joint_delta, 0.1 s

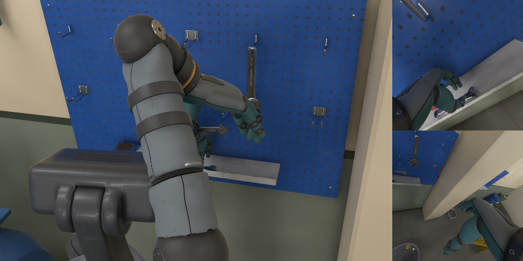R joints 168 -4 -90 45 -56 115 -123, 260 53 453, 0 0 -100, 100 0 0, 96, tips 15 -12 123, 21 106 124, 4 106 125, -13 107 122, -28 104 102. L joints 39 62 -8 82 36 -88 35, 475 524 39, 2 2 -100, -71 -71 -2, 26, tips 15 -27 124, 24 -67 126, 7 -68 125, -10 -40 66, -21 -39 59. Torso joints 855. Camera -10 -442 842, 36 75 -54, 88 -47 -6

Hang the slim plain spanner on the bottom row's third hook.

R500500500499500500500500 L503497496490500502496499t500500500i500500500m500500500r500500500l500500500
